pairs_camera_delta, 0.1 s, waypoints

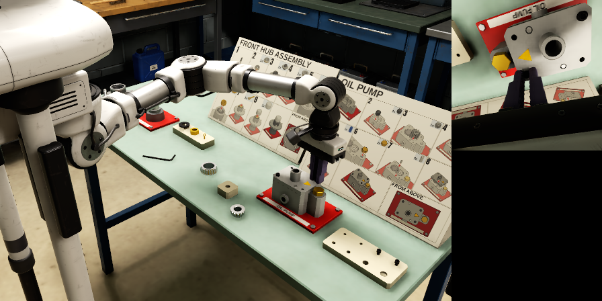R 228 65 1117, -1 86 51, -63 -40 67, 9. Base. Camera 717, 1 -86 -51

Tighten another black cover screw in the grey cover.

position x=+1 y=+1 z=-1 rotation rx=-0.3 ry=+43.5 rz=+25.7 grip=-9 | base forward=+0 left=+0 turn_left=+0.0
